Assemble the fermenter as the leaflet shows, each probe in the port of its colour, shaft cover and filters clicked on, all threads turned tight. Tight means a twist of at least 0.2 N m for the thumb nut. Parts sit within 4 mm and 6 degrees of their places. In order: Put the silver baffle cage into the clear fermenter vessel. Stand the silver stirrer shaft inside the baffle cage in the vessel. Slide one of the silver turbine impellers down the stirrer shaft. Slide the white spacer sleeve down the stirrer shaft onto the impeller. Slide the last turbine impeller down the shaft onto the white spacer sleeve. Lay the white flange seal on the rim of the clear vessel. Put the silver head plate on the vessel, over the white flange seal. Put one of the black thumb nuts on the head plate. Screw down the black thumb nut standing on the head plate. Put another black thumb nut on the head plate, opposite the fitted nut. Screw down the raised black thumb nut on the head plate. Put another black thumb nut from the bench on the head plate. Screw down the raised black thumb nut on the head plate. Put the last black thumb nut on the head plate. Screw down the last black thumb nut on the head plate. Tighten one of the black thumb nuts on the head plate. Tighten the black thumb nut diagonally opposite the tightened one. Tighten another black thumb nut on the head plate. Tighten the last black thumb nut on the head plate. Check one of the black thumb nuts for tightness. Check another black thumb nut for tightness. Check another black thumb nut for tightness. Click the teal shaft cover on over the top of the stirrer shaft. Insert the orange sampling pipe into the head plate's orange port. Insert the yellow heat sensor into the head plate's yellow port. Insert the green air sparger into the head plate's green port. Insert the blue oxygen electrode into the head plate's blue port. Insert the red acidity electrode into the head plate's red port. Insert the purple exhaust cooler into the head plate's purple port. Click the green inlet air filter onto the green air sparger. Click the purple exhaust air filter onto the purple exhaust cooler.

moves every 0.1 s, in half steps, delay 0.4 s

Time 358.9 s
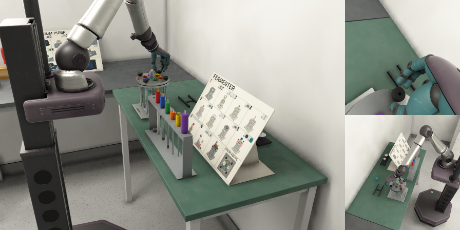C526 R482629649499600500568500574033t515523624i524570625m506570625r490540566l479539560e459514565

Ri500496500m500496500
Ri500496500m500496500
Rt500501500i500499500m501500500
Rt501515496i499494498m500494497r500500499l500500499
Rt503529490i498487495m500488494r500500497l501500497
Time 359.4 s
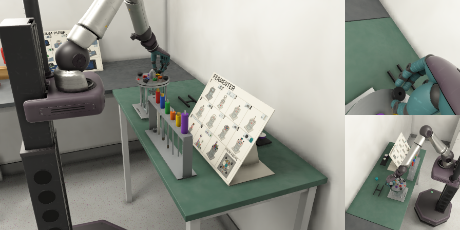C526 R482629649499600500568500574022t515527624i524564625m506564625r490540566l479539560e459514565

Rt504538483i497482492m499482491
Rt503533486i497483493m499485492r500500497l501501497
R498498499t502527490i498486495m499487494r500500497l501501497
Rt503531487i498484494m499485493r500500497
R500500497t502526491i498487496m500488495r500500497l500500498
Rt502528490i497486495m500487495r500500497l500500498
Rt502526490i497487495m500488495l500500498
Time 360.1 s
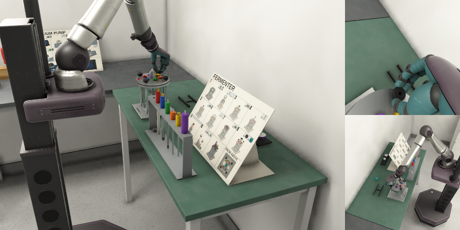C526 R482629649499600500568500574017t515530624i523561625m506562624r490540563l479539557e459514565

Rt503530488i498485494m499486494r500501498l500501498
Rt503533486i498483493m499485493
Rt504536484i497482493m499483492r499501499l500501499
Rr499501499l500501499
hold
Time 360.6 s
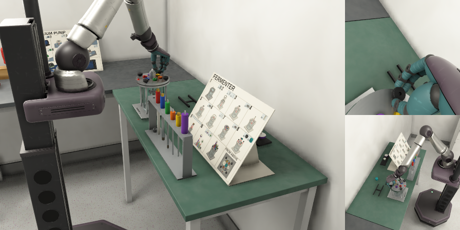C526 R482629649499600500568500574017t515529624i523561625m506561625r491540558l479540553e459514565

Rr500501499l500501499
R500500497498504499500
R500500497498524499500
R500500497498550499500
R500500497500570500500
R500500497500580500500
R501500496500584500500
R501500496498582499500
R501500493498562499500t511536483m500482491r500501500
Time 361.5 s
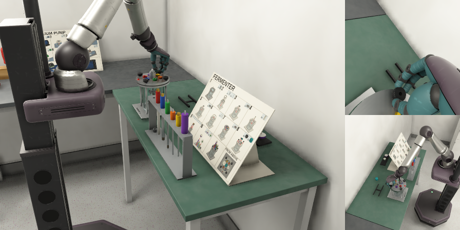C526 R482629649500600500574500567017t514530624i523561625m505561625r490542556l478542551e457514567

hold
hold
R501500493t513536484
hold
hold
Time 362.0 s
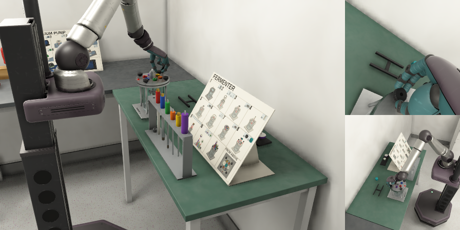C526 R482629650500600500598500522015t508530623i523559625m505562625r490542556l478542551e454517575

R499500494500526500500t514536483
R501500493500552500500
R499500494500572500500
R499500494500578500500
R499500494498560499500
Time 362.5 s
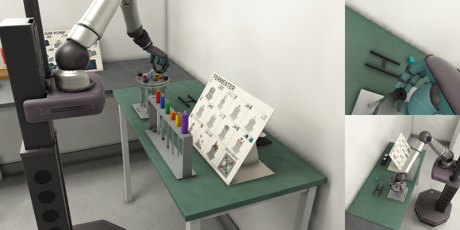C526 R482629650500600500599500515015t509530623i523559625m504562625r490543556l478542551e453518576

hold
Rt515536483i497483493
R499500494500508500500
hold
hold
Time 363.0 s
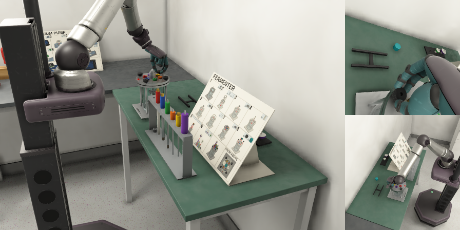C526 R483629650500600501597500477015t509530623i524559625m503562625r490543556l478542551e452523582

R501500496500522500500t517536483i495482492
R501500496499542502500e496526527
R501500496499558502500
R499500494499564502500
R499500494500548500500
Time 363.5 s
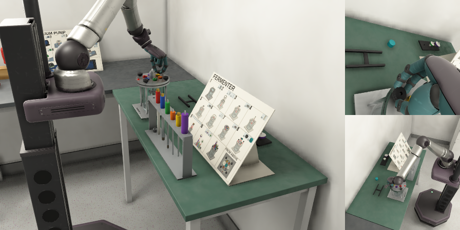C526 R482629649500600500596500471014t509531623i525559625m503561625r490543556l478542551e452524584

R498500496500530500500
Rt519536482
hold
hold
hold
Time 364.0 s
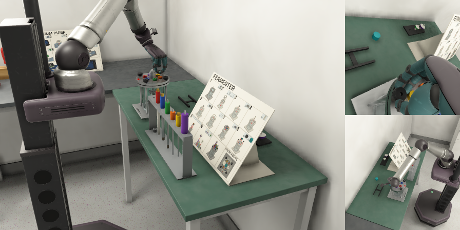C526 R483629649500600500582500443015t509530623i523560625m503561625r490543556l478542551e451529589

Rt511520494i499490496m501491496
Rt499500500i500499500m500499500
Rt500498500i500502500m500502500
R498500496t501496500i499504500m499504500
Rt503493500i500509500m500509500r500499502l500499501
Rt506493500i500509500m502508500r500499504l501497503
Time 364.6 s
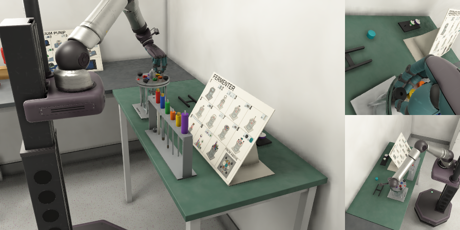C526 R483629649500600500579500439015t509530623i523560625m503561625r490543556l478542551e451530589

Rt505497500i500506500m503504500l500499504
Rt504500501i500502500r500499506l500499503
Rm502500500l500501504
Rr500499505l501499504
Rt500501500r500500502l501499504
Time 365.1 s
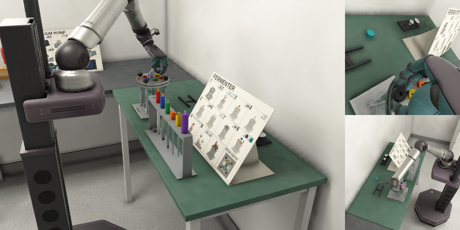C526 R483629649500600500578500438032t511523623i523569625m503569625r490542558l478541552e452530589

Rt500501500r500500502
hold
hold
R500484497
R500472497
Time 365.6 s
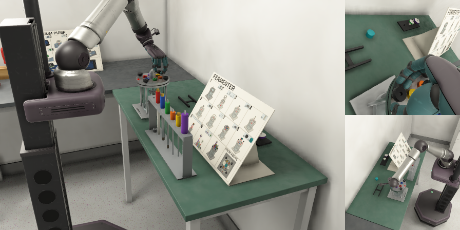C526 R483629649500600500578500438033t515523624i523571625m506570625r490540565l479539559e452530590

R500466497
R498468499
R497476497
hold
R498494496
hold
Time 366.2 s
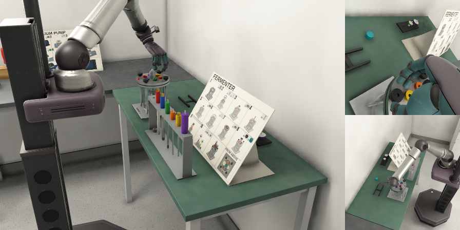C526 R483626649500600500578500438032t515523624i523571625m506570625r490540566l479539559e451529589

R500498497
hold
R497498497500498500500
R489496494500480500500
R482494490500460500500
R475490487500442500500
R469490485501432498500
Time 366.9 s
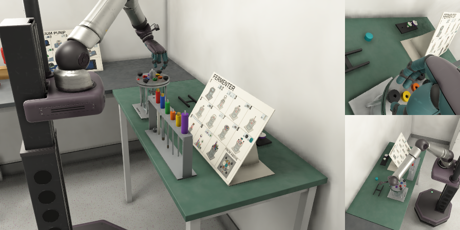C526 R483624649500600500578500438032t515523624i523571625m506570625r490540566l479539559e451528588

R466490485501426498500
R463490485500424500500e482446449
R463490485500422500500
R464488484500424500500
R464488484500424500500
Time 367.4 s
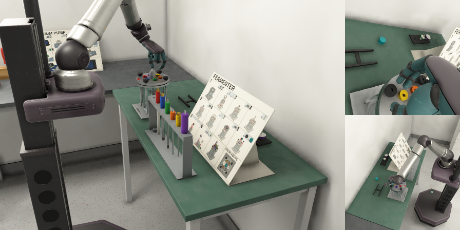C526 R479623648500600500593500464032t515523624i523571625m506570625r490540566l479539559e450522583

R466488485502424501500
R466490485502424501500
R466490485500424500500
R464490484500424500500
R464490484500422500500
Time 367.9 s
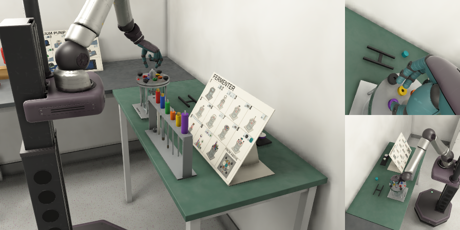C526 R473621645500600500599500515032t515523624i523571625m506570625r490540566l479539559e447512573

R464490484502422501500
R464490484502424501500
R464494484502424501500
R466500485503426500500
R472514487503438500500
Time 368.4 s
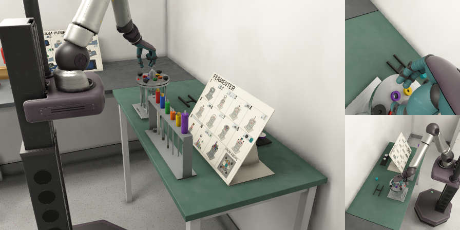C526 R466620643500600499579500562032t515523624i523571625m506570625r490540566l479539559e447506562

R480526489500454500500
R488524493
R494516495
R495506496
R497500497502498501500
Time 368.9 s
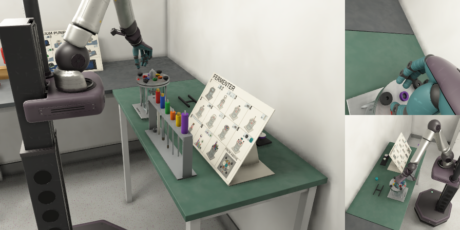C526 R460620641500600500541500591032t515523624i523571625m506570625r490540566l479539559e449503554

hold
hold
hold
R497512497
R497526497501500498500
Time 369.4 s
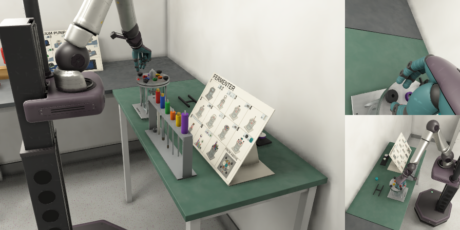C526 R459623640500600500533500594032t515523624i523571625m506570625r490540566l479539559e452505554

R497536497
R497534497
R498522499
hold
R500504497
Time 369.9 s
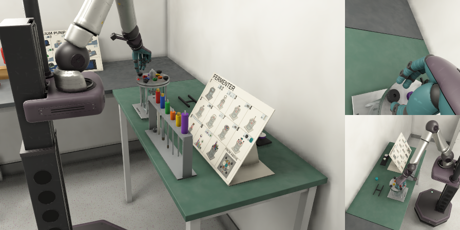C526 R459625640500600500533500594032t515523624i523571625m506570625r490540566l479539559e452506555

Rt500505500i500496500m500496500
hold
Rt500505500i500496500m500496500
Rt500499500i500496500m500496500
Rt500499500i500496500m500496500
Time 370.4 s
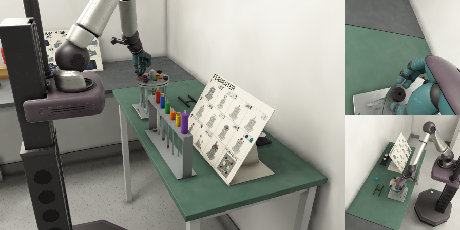C526 R459629640500600500533500594032t515523624i523571625m506570625r490540566l479539559e457509557

Ri500496500m500496500
Ri500496500m500496500
Ri500496500m500501500
Rt501508498i500497499m500497499
Rt502523493i499491497m499490496r500500498l500500498
Rt503529490i498488495m499486494r500500497
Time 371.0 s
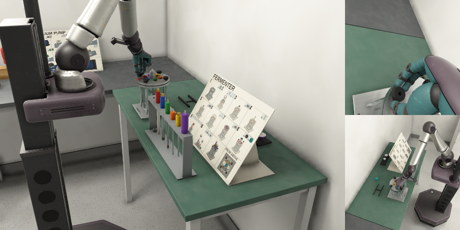C526 R459629640500600500533500594022t515526625i524563625m506563625r490540566l479539559e457509557

Ri498487495l501500497
Ri497486495m500487494r500500497
Rr500500497l501501497
hold
Rr500500497l500500498
R497500497t502527490l500500498
Rr499500497l500500498
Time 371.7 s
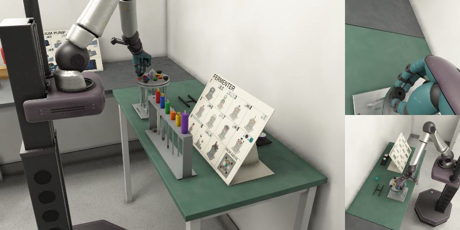C526 R459629640500600500533500594017t515529624i524561625m506561625r490540562l479539556e457509557

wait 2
Rr500501499l500501499
hold
Rt502528489i498486495r500501499
Rt502532487i498484494m499485493r500501499l500501499
Rt503535485i498482493m499483492
R500500497t504537483i497481492m499482491r500501499
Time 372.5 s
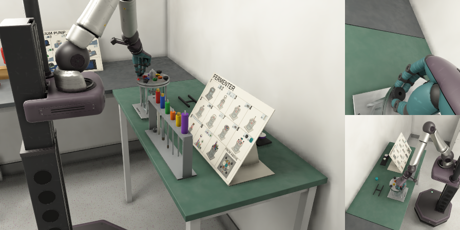C526 R459629640500600500533500594018t515529624i523561625m506561625r490541557l479540552e457509557

Rt503530488i497486494m500485493r500501499
R500500497t504526490i497488495m500487494
Rr499501499
Rt504528489i497487495m499486494
Rt504532487i497485494m499484493
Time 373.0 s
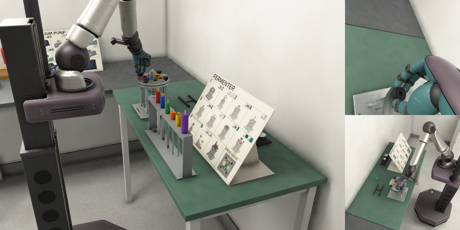C526 R459629640500600500533500594016t514530624i524560625m506561625r490542556l478542551e458509557

Rt505537483i497482493m499482491
hold
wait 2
R498500499500526500500
R498500499500550500500
R498500499500572500500t507536483
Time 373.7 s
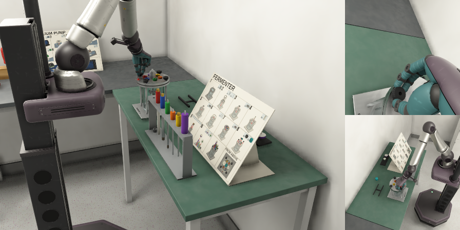C526 R459629640500600500533500594017t514529624i525560625m507562625r489543556l478542551e458509557

R500500497500580500500
R500500497498584499500
R500500497498582499500t510537483m497481490
R498500496498560499500
R498500496500536500500
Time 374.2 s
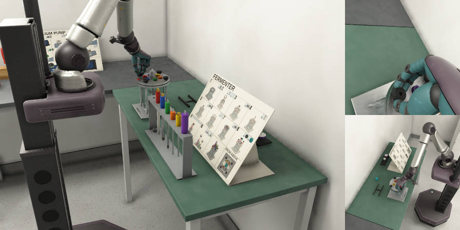C526 R459629640500600500555500583016t511529624i525559625m508562625r489543555l478542551e456509559

hold
Rt511536483m502483492
hold
Ri496482492
R500500497498504499500
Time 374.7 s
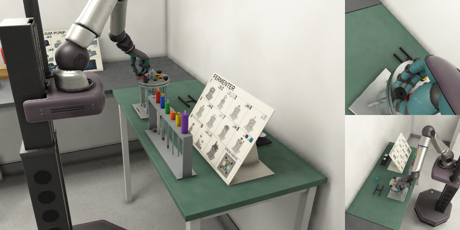C526 R459629640500600500584500554015t512530624i525560625m503561624r489543555l478542551e453511566

R500500497500522500500
R498500499500540500500
R498500499500538500500
hold
hold
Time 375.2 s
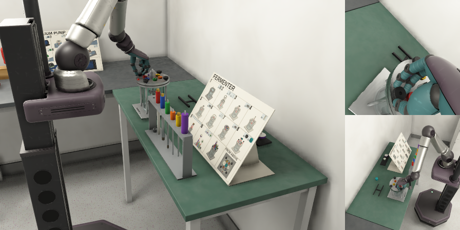C526 R459629640500600500585500552015t513530624i526560625m504561624r489543555l478542551e453511567

hold
Rt511536483i494481492m501482491
R500500497500502500500
Rt509528490i496485494m500486494
Rt503510497i500494498m499495498
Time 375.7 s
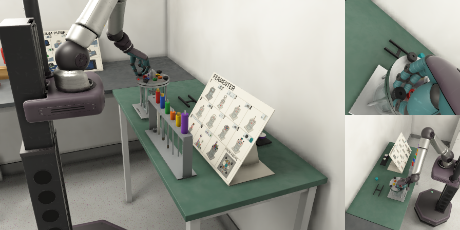C526 R459629640500600500593500536015t513530624i526559625m504561625r489543555l478542551e452512570

Rt500499500i502500500m499501500
Rt500497500i501503500m499503500
Rt500496500i501505500m499505500
Rt502494500i500509500m500509500r500498504l500499504
Rt502496500i499508500m502506500r500499503l500499503
